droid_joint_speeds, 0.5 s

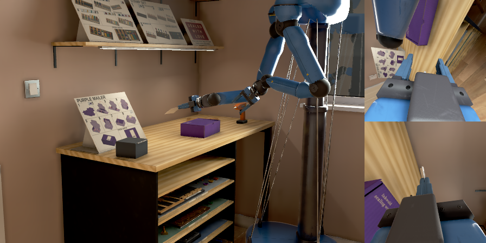R joints -32 13 73 -74 -50 -2, 656 -56 168, 92 -29 -26, 21 -18 96, 0. L joints -44 -41 140 -20 -54 -60, 315 75 196, 69 -28 -66, -64 18 -75, 62. Torso joints 845. Base. Camera 314 2427 493, 13 -98 -16, -99 -13 1

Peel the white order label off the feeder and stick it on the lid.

[0.01, 0.00, 0.00, 0.00, 0.01, 0.00, 1.00, -0.01, 0.01, 0.00, -0.01, -0.02, 0.01, 0.34, 0.000, 0.000, -0.038, -0.046]
